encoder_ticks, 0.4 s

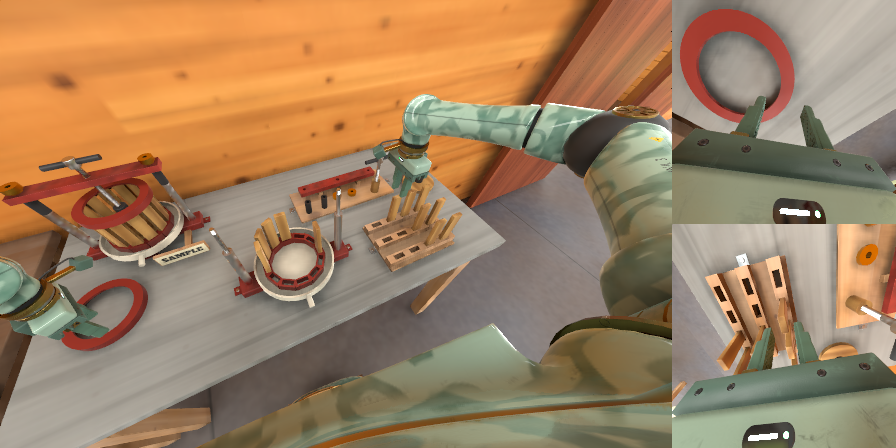R joints 91 52 -98 82 117 -93 -38, 529 -354 949, 0 0 -100, 100 10 0, 28. L joints 71 69 -88 92 103 -82 -7, 436 441 862, -1 1 -100, -81 -58 0, 50. Torso joints 359. Base. Camera 130 -24 1389, 59 -20 -78, -32 -95 0
3085,2642,936,2981,3375,987,1619,28,2853,2834,1043,3090,3222,1117,1971,50,359,0,0,2048

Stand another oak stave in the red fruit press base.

3029,2628,939,2955,3327,1046,1589,28,2853,2834,1043,3090,3222,1117,1972,50,359,0,0,2048
